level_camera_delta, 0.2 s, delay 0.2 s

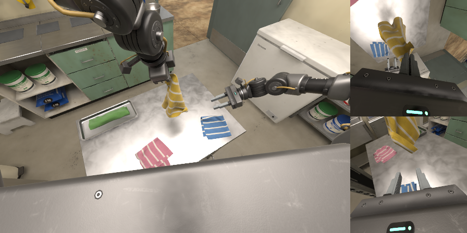R 211 529 384, -88 47 -10, -12 -1 99, 39. L -28 308 350, 19 88 44, -11 -42 90, 2. Base. Head -7 60. Camera 1535, 0 87 50, 100 0 0

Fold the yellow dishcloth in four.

R501500499 L501500499500500500499 B500500500
